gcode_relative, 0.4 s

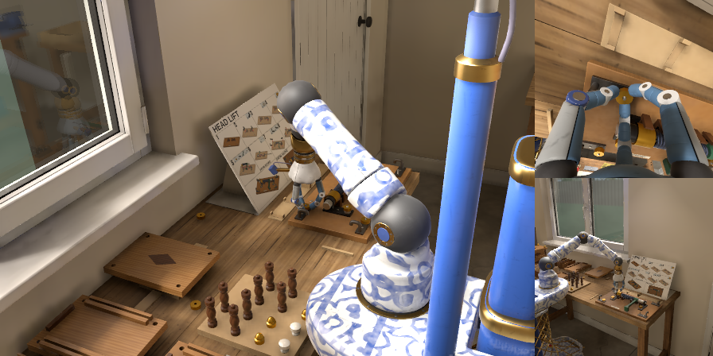R 434 -379 40, 0 1 -100, -18 -98 -1, 19, tips 0 -16 145, 16 7 145, -16 11 146. Base. Camera -152 901 893, 43 -77 -47, -89 -46 -5

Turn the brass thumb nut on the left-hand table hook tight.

G91 G1 X-0.4 Y-0.7 Z-0.1 A-0.2 B0.3 C-51.4 S5.0
M100 (thumb) 0.0 -7.6 3.4
M100 (index) 10.7 3.8 6.1
M100 (middle) -10.1 6.8 6.4
